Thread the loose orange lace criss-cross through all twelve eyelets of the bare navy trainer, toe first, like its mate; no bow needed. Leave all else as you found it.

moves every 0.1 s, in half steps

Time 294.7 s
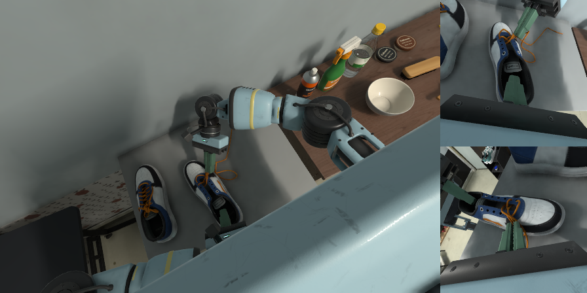C570 R471670287489565425415533541003e549619303 L482666255481572567596500527000e418609213

L500528500
L494524508
L487526516e496500495
L481524524
L483522525
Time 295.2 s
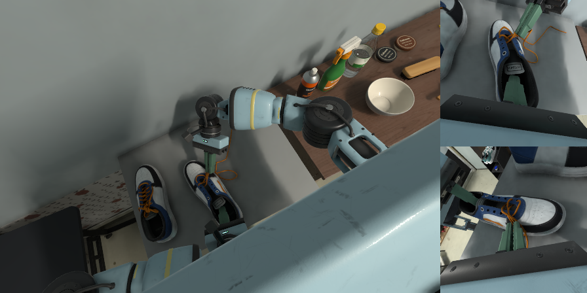C570 R472671287489565425415533541003e549619303 L480670258481572567596501527000e418610213

hold
hold
hold
hold
R497496501514496498500
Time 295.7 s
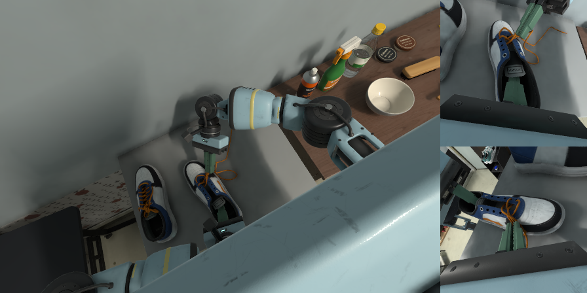C570 R472671287490566426415533541003e549619303 L480671259481572567596500527000e417610212

R496492503530492495500
R495488506537490494500e494448508
R495486506537490494500
R495484504536492496500
R496484500534492495500
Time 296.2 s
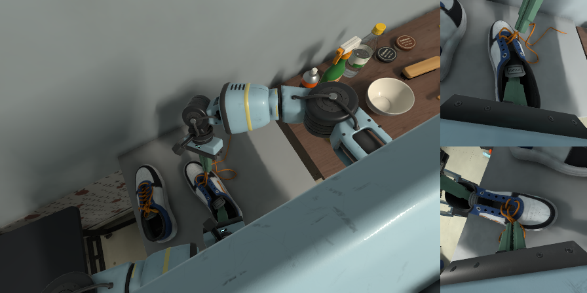C570 R470667288498587451413523543003e547608304 L480671259481572567596500527000e417610212

R496484500532492494500
R495482497532492494500
R496484495530492495500
R496486494527492496500
R496488494525492495500
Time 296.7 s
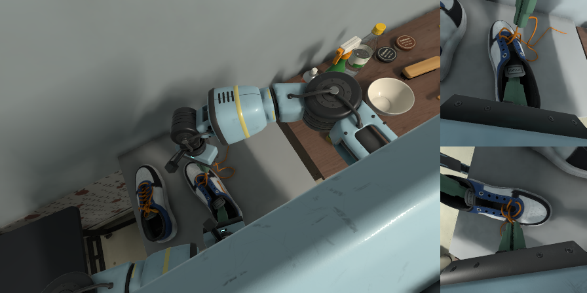C570 R469663287505597477410515542003e543598303 L480671259481572567596500527000e417610212

R496488491524494497500
R494488490524494497500
R496490491522494496500
hold
R499498497
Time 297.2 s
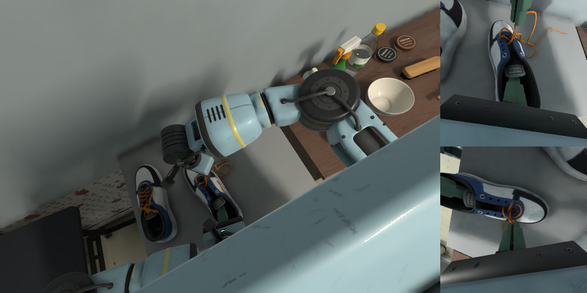C570 R468661285509599494409510540003e539592301 L480671259481572567596500527000e417610212

R500500500500500500500
hold
hold
hold
hold
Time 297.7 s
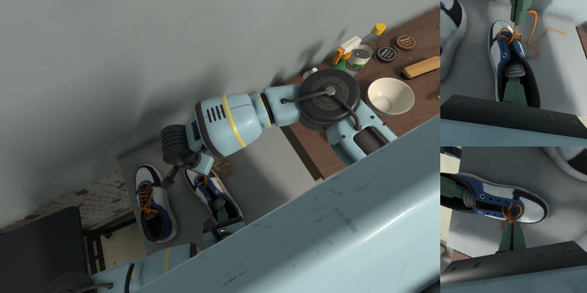C570 R468661285509599494409510539003e539591300 L480671259481572567596500527000e417610212

hold
hold
R504506506488504501500
R507512513477506502500
R508514515471508503500
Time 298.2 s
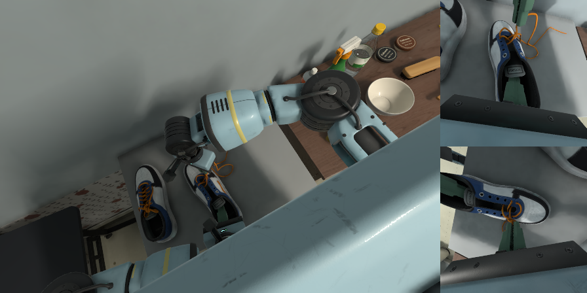C570 R469662286508598483410514541003e540594302 L480671259481572567596500527000e417610212

R508514511469508504500
R507514508466506505500
R508514506466506505500
R506514505466508505500
R505516503466508505500
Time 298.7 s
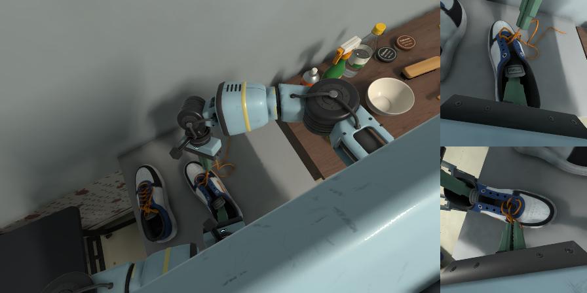C570 R471666288501588453412523541003e546605304 L480671259481572567596500527000e417610212

R505516498466508505500
R506514496463508506500
R506514496463510506500
R505512498469512504500
R503506495479508502500
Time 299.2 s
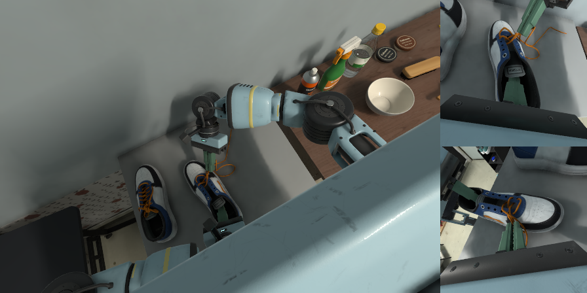C570 R472669288492570429414532540003e548616303 L480671259481572567596500527000e417610212

R499502493488504501500
R497498489
R496496487
hold
hold
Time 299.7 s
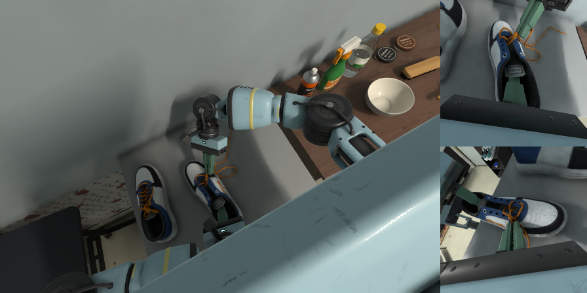C570 R472669286492567427415533540003e549617303 L480671259481572567596500527000e417610212

hold
hold
hold
R500498500502498501500 L502494492500498500500
R499498502504498500500 L506488485500496500500
